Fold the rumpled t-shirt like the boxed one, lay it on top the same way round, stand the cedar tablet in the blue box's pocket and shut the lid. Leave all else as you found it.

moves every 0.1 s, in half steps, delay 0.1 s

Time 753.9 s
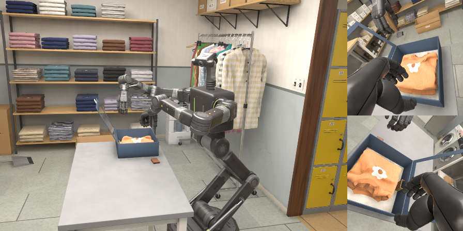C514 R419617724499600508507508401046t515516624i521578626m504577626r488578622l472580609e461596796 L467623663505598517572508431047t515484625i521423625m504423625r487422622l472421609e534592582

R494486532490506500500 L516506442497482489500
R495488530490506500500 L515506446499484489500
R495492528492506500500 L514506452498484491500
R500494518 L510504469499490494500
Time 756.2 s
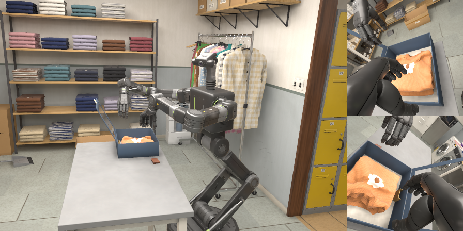C514 R421622714501600500513500401070t515504624i521589626m504589626r488590622l473591609e460599794 L465626672507600506561501421070t515496624i521411625m504411625r487410622l473408608e525591589

R515530454500494502500 L489508561496524507500
R515536454499496504500 L489512563497522505500
R515540454499496504500 L489518563499520504500e459506550
R515544456499496504500 L488530565499518504500e460510552
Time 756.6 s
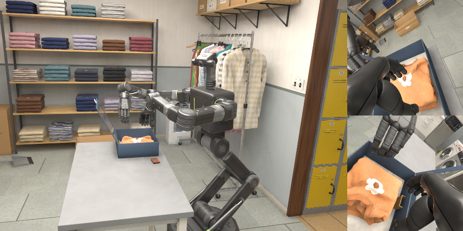C514 R423628706500600500518500402070t515504624i521589626m504589626r488590622l473591609e458602789 L462628683504600502548500412070t515496624i521411625m504411625r487410622l473408608e516592598

R514544460500496502500 L489538563499516506500
R513544466499496504500 L490544557499516506500
R513546472 L492546550499516504500
R511548482500498502500 L494548533499514504500
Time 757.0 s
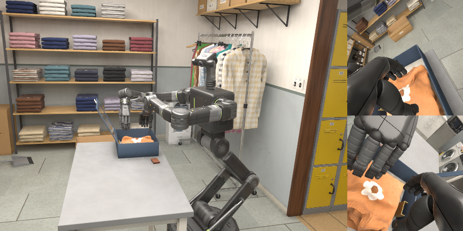C514 R426637698498600499521500402070t515504624i521589626m504589626r488590622l473591609e457606785 L460635696501600500537500407070t515496624i521411625m504411625r487410622l473408608e509595608

R507548487500498502500 L498548524499512504500
R504546491 L499548514500508502500
R504544493 L500550510
R505544495 L501550504
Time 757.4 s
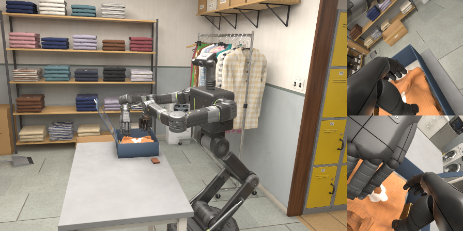C514 R427646695496600499522500402070t515504624i521589626m504589626r488590622l473591609e458610784 L458645701500600500529500404070t515496624i521411625m504411625r487410622l473408608e506600613

R505544497e504512501 L503550505e503524505
R505542497 L501548502e503522505
R502536499 L502546500e503522505
R502522499 L502528500
